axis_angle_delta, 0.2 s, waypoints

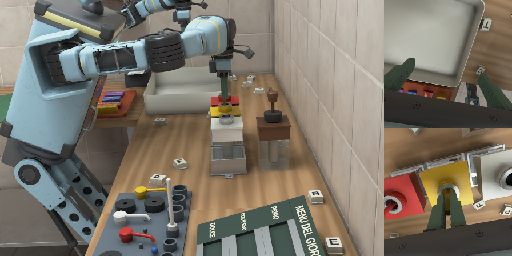R 520 -121 202, 0 -1 -100, -1 -100 1, 9. L 382 404 292, 0 0 -100, -2 -100 0, 110. Base. Camera 481 -1792 684, -4 94 -33, 100 2 -6

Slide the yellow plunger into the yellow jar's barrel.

right position: 0.1 0.0 -0.3; rotation: 0.24 0.96 -0.14 0.1; gripper: 0.0
left position: 0.1 0.0 0.0; rotation: 0.09 0.99 -0.06 0.1
base: 0.0 0.0 0.0
